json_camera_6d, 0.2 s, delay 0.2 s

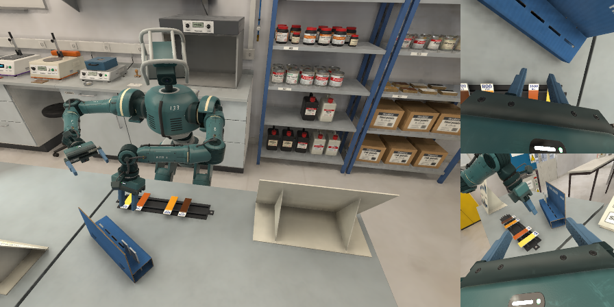R -571 50 937, 69 58 -43, -70 39 -59, 110. L -386 194 865, -18 91 37, -95 -26 19, 42. Base. Camera 751, 2 -82 -57
{"right": {"position": [-0.571, 0.050, 0.937], "rotation": [0.173, -0.716, -0.677, -0.702, 0.392, -0.594], "gripper": 0.110}, "left": {"position": [-0.386, 0.194, 0.865], "rotation": [-0.270, 0.315, -0.910, -0.947, -0.260, 0.191], "gripper": 0.042}, "base": [0.000, 0.000, 0.000]}

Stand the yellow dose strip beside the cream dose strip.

{"right": {"position": [-0.571, 0.050, 0.937], "rotation": [0.173, -0.716, -0.677, -0.702, 0.393, -0.594], "gripper": 0.110}, "left": {"position": [-0.414, 0.172, 0.895], "rotation": [-0.216, 0.582, -0.784, -0.974, -0.180, 0.135], "gripper": 0.042}, "base": [0.000, 0.000, 0.000]}
